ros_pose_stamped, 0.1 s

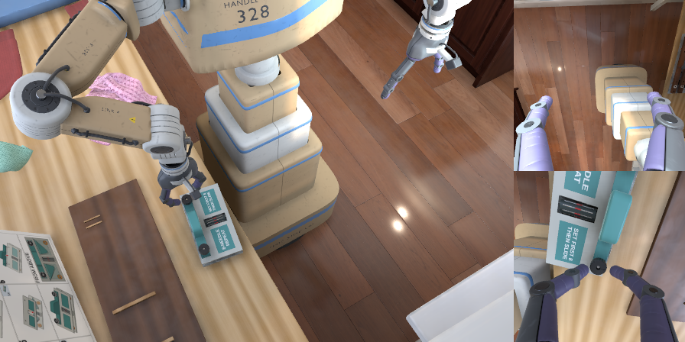R 263 -350 781, 0 0 -100, 8 -100 0, 28, tips 0 -23 146, 0 22 147. L 357 200 972, 0 0 -100, 0 -100 0, 126, tips 0 75 146, 0 -74 147. Base. Camera 797 -446 1778, -44 24 -86, 50 87 -1
right_pose: {position: {x: 0.2632, y: -0.3496, z: 0.7814}, orientation: {x: -0.999, y: -0.038, z: 0.000, w: 0.001}}
right_gripper: {position: 0.0283}
right_thumb: {thumb_x: 0.0000, thumb_y: -0.0228, thumb_z: 0.1461}
right_index: {index_x: 0.0000, index_y: 0.0221, index_z: 0.1466}
left_pose: {position: {x: 0.3567, y: 0.1997, z: 0.9718}, orientation: {x: -1.000, y: 0.000, z: 0.001, w: 0.000}}
left_gripper: {position: 0.1261}
left_thumb: {thumb_x: 0.0000, thumb_y: 0.0746, thumb_z: 0.1460}
left_index: {index_x: 0.0000, index_y: -0.0740, index_z: 0.1466}
base: {forward: 0.0000, left: 0.0000, turn_left: 0.000}

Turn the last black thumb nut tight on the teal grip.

right_pose: {position: {x: 0.2632, y: -0.3499, z: 0.7769}, orientation: {x: -0.964, y: -0.266, z: 0.001, w: 0.001}}
right_gripper: {position: 0.0281}
right_thumb: {thumb_x: 0.0000, thumb_y: -0.0221, thumb_z: 0.1460}
right_index: {index_x: 0.0000, index_y: 0.0219, index_z: 0.1465}
left_pose: {position: {x: 0.3567, y: 0.1999, z: 0.9716}, orientation: {x: -1.000, y: 0.000, z: 0.001, w: 0.000}}
